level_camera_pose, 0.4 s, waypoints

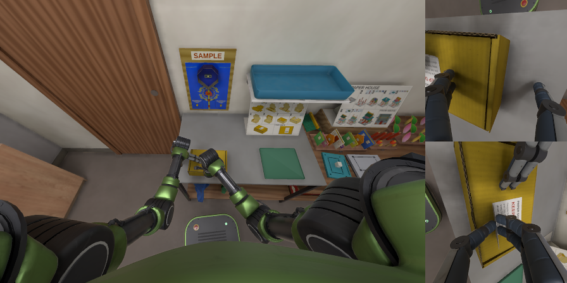R -17 840 349, 1 86 50, 1 -50 86, 0, tips 0 -8 146, 12 7 147, -12 7 147. L -154 884 401, 33 94 -1, -94 33 4, 126, tips 0 75 146, 12 -77 145, -12 -77 145. Base. Head -6 57. Camera 1725, 0 84 54, 100 0 0
R496710337501586550501450586000t500500500i500500500m500500500 L461721350533594499406533504126t500500500i500500500m500500500 B500500500 E500500

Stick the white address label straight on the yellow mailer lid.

Rt500511494i500494496m500492496 L462722350531595499405531504120i500507503m500509504 E501500
